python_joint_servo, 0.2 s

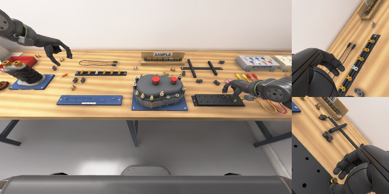R joints 115 95 -124 115 72 -40 18, 470 -409 925, 12 2 -99, 98 17 12, 16, tips 13 25 105, 20 54 105, 5 54 106, -8 34 56, -18 33 50. L joints 110 73 -96 95 97 -65 0, 543 361 1071, 0 -1 -100, -92 39 0, 46, tips 13 -10 104, 20 -69 105, 5 -68 105, -8 -34 55, -18 -33 50. Torso joints 687. Base. Head 0 53. Camera 127 0 1349, 60 0 -80, 0 -100 0
right.servo_j([2.003, 1.656, -2.167, 2.008, 1.251, -0.690, 0.314])
right.gripper.move(0.016)
right.move_thumb(0.013, 0.025, 0.105)
right.move_index(0.020, 0.054, 0.105)
right.move_middle(0.005, 0.054, 0.106)
right.move_ring(-0.008, 0.034, 0.056)
right.move_little(-0.018, 0.033, 0.050)
left.servo_j([1.917, 1.268, -1.683, 1.657, 1.700, -1.131, -0.002])
left.gripper.move(0.046)
left.move_thumb(0.013, -0.010, 0.104)
left.move_index(0.020, -0.069, 0.105)
left.move_middle(0.005, -0.068, 0.105)
left.move_ring(-0.008, -0.034, 0.055)
left.move_little(-0.018, -0.033, 0.050)
torso.move(0.687)
base.move(0.000, 0.000, 0.000)
head.move(0.002, 0.921)

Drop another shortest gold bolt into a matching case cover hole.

right.servo_j([1.989, 1.651, -2.178, 2.003, 1.235, -0.667, 0.327])
right.move_index(0.020, 0.054, 0.106)
right.move_ring(-0.008, 0.034, 0.055)
right.move_little(-0.018, 0.033, 0.049)
left.move_thumb(0.012, -0.010, 0.104)
left.move_middle(0.005, -0.069, 0.105)
left.move_ring(-0.008, -0.033, 0.055)
left.move_little(-0.018, -0.032, 0.050)
